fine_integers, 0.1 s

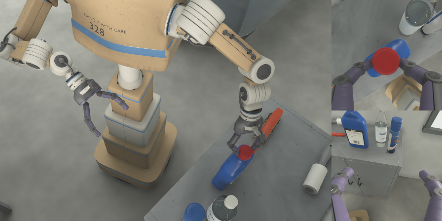R 388 142 304, 25 82 -51, 96 -26 7, 116, tips 0 -67 146, 0 66 147. L 304 582 277, 29 23 -93, 63 -78 1, 38, tips 0 27 145, 0 -28 146. Camera 752 446 1137, -48 -16 -86, -38 92 5
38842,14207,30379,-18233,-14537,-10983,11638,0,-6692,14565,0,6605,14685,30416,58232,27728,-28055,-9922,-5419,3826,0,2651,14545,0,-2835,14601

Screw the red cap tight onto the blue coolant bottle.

38816,14208,30390,-18229,-14538,-10986,11677,0,-6734,14554,0,6643,14675,30423,58181,27910,-28051,-9887,-5441,2335,0,-794,12917,0,2073,11929
